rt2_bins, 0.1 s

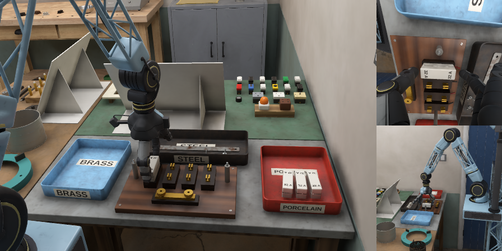R 558 -130 59, 0 0 -100, 100 6 0, 99, tips 0 -62 176, 30 123 159, 0 60 179, -30 123 159. Camera -278 -450 686, 84 20 -50, 20 -98 -6

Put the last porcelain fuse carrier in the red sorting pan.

0 128 128 128 128 128 128 91 128 129 128 128 128 128 128 127 128 128 128 128
